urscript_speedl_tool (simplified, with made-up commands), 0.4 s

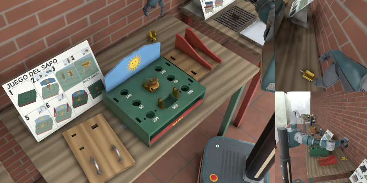R 84 975 1366, 1 100 0, -99 1 -15, 62, tips 15 8 125, 24 85 125, 6 85 125, -10 41 66, -21 39 59. Base. Camera 1152, -1 77 64, 100 1 0

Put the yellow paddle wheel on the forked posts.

speedl(in_tool([-0.045, 0.011, 0.217, -0.02, 0.02, 0.03]), a=5)
rq_move(89)
set_thumb([0.000, 0.000, 0.000])
set_index([0.000, 0.000, 0.000])
set_middle([0.000, 0.000, 0.000])
set_ring([0.000, 0.000, 0.000])
set_little([0.000, 0.000, 0.000])
set_base([0.000, 0.000, 0.000])
